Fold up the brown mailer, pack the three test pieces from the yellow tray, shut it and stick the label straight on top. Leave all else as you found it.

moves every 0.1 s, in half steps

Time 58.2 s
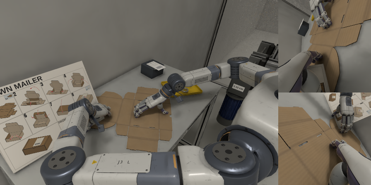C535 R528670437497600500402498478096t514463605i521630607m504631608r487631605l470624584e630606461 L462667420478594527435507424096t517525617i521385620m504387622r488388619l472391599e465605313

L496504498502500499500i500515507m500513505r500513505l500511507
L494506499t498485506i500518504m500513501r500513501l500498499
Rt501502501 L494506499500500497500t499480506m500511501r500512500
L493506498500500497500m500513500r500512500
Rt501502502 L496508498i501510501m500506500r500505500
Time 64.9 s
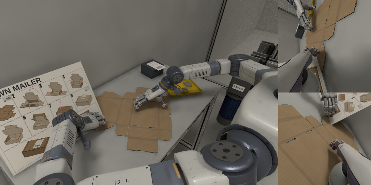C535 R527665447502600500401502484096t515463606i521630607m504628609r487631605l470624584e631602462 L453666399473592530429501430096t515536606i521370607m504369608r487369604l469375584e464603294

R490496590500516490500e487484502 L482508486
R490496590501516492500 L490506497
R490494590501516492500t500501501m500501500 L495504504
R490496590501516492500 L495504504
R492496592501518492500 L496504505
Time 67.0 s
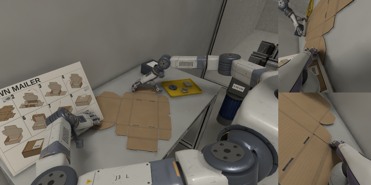C535 R524668488512599499401512511096t515464606i521630607m503632607r487631605l470624584e617602461 L447667402472591529428500431096t515536606i521370607m504369608r488368604l469375584e464604299

R512514489
R512514489497502492500m502495504 Lr499502501
R512512489497502492500
R513512488498502494500i501499501m503492505
R513512488498502494500m503490506 L497502502498500501500
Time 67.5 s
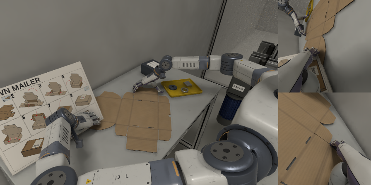C535 R526668486512599498402512514096t515464606i521630606m503635606r487631605l470624584e621601461 L447667402472591529428500431096t515536606i521370607m504369608r488369604l469375584e464604299

R513512488498502494500m503489506 Lr498502502
R514512489497502492500m503488506
R514514489497502492500m502488506
R514514489498502491500
R514514489500502493500m501488506 Lr500501501
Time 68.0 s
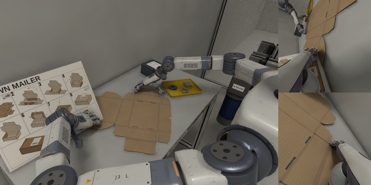C535 R528668483512599498402512517096t515464606i521630607m505633607r487631605l470624584e623601462 L446667402472591529428500431096t515536606i521370607m504369608r487369605l469375584e464604299

R516514488498502494500
R516514488497502492500
R516514488497504492500m500489506
R514514489
R514514489497502492500 Lr499502500
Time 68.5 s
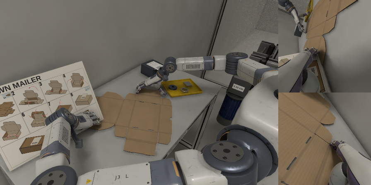C535 R530668481511599497403512520096t515464606i521631606m504631608r487631605l470624584e627600462 L446667402472591530428500431096t515536606i521370607m504369608r489369605l469375584e464604299

R516514488497502492500 L500502503
R516514488 Lr498502501
R516514488497502492500
R515514486497504492500i501498501 L497502502r496502502
R515514486i501498502
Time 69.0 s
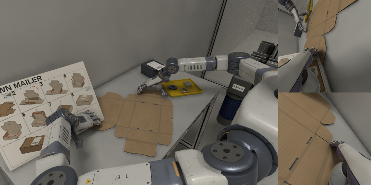C535 R532668479512599497403512523096t515464606i521630606m504631607r487631605l470624584e629600462 L447667402472591530427500432096t515536606i521370607m504369608r490369603l469375584e464604299

R515514486498502491500m501488507 Lr495502502
R516516488498502491500
R516516488497502492500 Lr494503503
R518516487497502492500i501497502m502486507 Lr493503503
R516516485497502492500 Lm500501500
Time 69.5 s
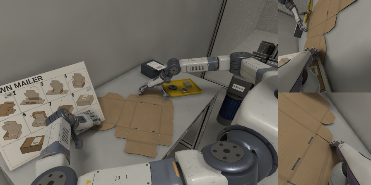C535 R534668477512599497404512525096t515464606i521630607m503632608r487631605l470624584e631600462 L447667402472591530427500432096t515536606i521370607m504369608r490368604l469375584e464604299

R516516485497502492500 Lr492504503
R515518486497502492500m503486506e503496500
R515518486497502492500m503485506e503496500 Lr491504503
R516516485497502492500m504484506e503498500
R516516485497502492500i500498501e503500500 Lr490505504
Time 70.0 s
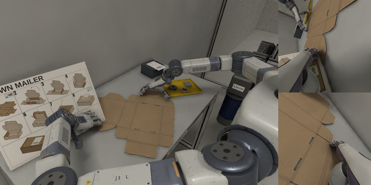C535 R536668474511599497405512528096t515464606i521629607m503632607r487631605l470624584e633599462 L448667402473591531426500433096t515536606i521370607m505370608r492368603l469375584e464604298

R516516485497502492500m504483507
R516516485497502492500
R515516484497502492500 Lr488506505
R515516484495502494500m504482507 Lm499500500
R515516484495502494500 Lr487507505
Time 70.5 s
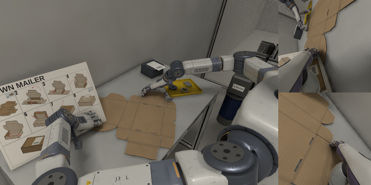C535 R538668472511599496406512532096t515464606i521629607m503632607r487631605l470624584e635598462 L448667402473591531425500434096t515536606i521370607m505370608r493367603l469375584e464604298

R517516482m504481507 Lr485508505
R517516482497500492500 Lr483508506
R515516484497502492500i501499501m505480507 Lr482509506
R514516482
R514516482495502494500i501499501m505479507 Lr481511507
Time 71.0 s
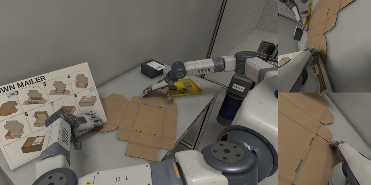C535 R539668470512599496407512534096t515464606i521630607m503633607r487631605l470624584e637598462 L448667401474591532424501435096t515536606i521370607m506369608r493367602l469375584e464604298

R516516481 Lr480511507
R516516481495500494500i501499500m505478507 Lr479512507
R516516481497500492500m505477508 Lr478512508
R516516481498500494500i501499501m505476508 Lr477513508
R516516481496500495500m505475508 Lr476514508
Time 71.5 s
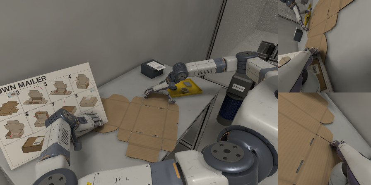C535 R541668467512599496408512537096t515464606i521630606m503634606r487631605l470624584e639598462 L449667401474591533423501437096t515536606i521370607m507369607r495367602l469375584e464604298

R516516481495500494500m505474508 Lr475515508
Lm496501501r474515509
Ri501498501m505473508 Lr473516509
R507516490m505472508 Lm495501501
Rm506472509 Lm494501501r473517509
hold
Rm506471509 Lm493501501r473517510
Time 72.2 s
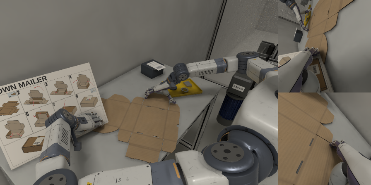C535 R542668466512599495409513538096t515464606i521630607m504633606r487631605l470624584e639599462 L449667401475591533422501437096t515536606i521371607m507370608r496368602l469375584e464604298

Ri501499502 Lr473518510
Lm492501501
Rm505470509 Lm492501501
Lm491501501r473518510
Rm505470509 Lm490501501r474519510
Rm505469509
Ri501499500 Lm489501501r474519510
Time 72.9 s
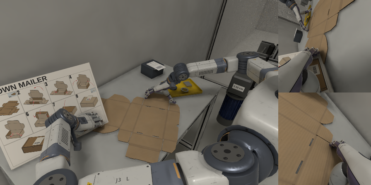C535 R542668466511599495408512538096t515464606i521629608m504633607r487631605l470624584e639599462 L449667401475591533422501438096t515536606i521371607m507370608r495368603l469375584e464604298

hold
Rm505469509 Lm489501501r474520510
Rm505468509 Lm488501501
Lr475520510
hold
Ri501500500 Lm488501500
Lr475520511
Lm487501500
